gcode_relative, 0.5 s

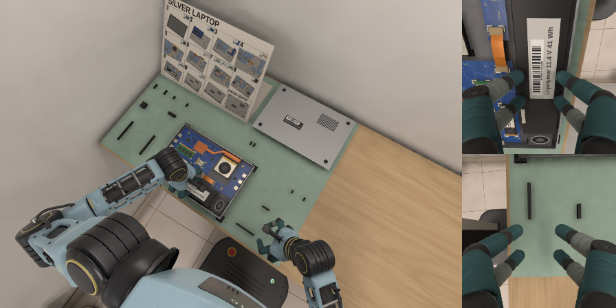R 257 31 75, 0 42 -91, 100 0 0, 38, tips 19 -27 131, 19 27 131, -19 27 131, -19 -27 131. L 257 348 40, 1 0 -100, -100 0 -1, 37, tips 19 28 131, 19 -26 131, -19 -26 131, -19 28 131. Base. Camera 189 74 916, 25 23 -94, 56 -83 -5

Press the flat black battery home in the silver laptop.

T1 G91 G1 X0.0 Y0.0 Z0.0 A0.0 B0.0 C0.0 S37.1
T2 G91 G1 X-0.3 Y-2.3 Z-3.2 A0.0 B0.0 C0.0 S22.9
